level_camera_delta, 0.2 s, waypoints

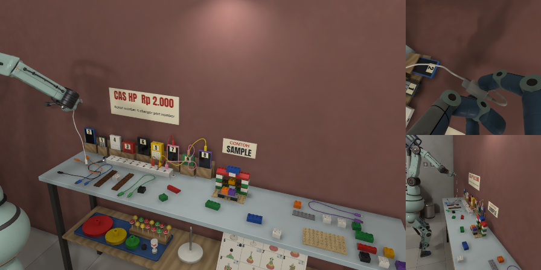R -670 462 1426, -40 36 84, 27 -83 49, 23, tips 0 26 98, 16 6 133, -14 6 131. Base. Camera 829, 1 39 92, 100 -4 0

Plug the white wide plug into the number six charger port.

R508449503500500500485t500500501i492499496m509499495 B500500500
